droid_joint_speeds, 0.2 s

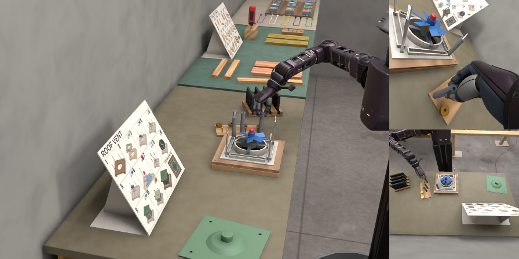R joints 83 80 -94 120 68 -46 25, 451 -270 98, 1 1 -100, 93 38 1, 10, tips 13 26 106, 18 48 106, 4 48 106, -8 34 56, -18 33 50. Torso joints 672. Base. Camera 798 1691 951, -3 -90 -43, -100 2 2

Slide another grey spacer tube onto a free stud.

[0.00, 0.00, 0.00, 0.00, 0.00, 0.00, 0.00, 1.00, -0.003, 0.005, -0.002, 0.000, 0.000, 0.000, 0.000, 0.000, 0.000, 0.000, 0.000, 0.000, 0.000, 0.000, 0.000, 0.000, 0.000, 0.000, 0.00]
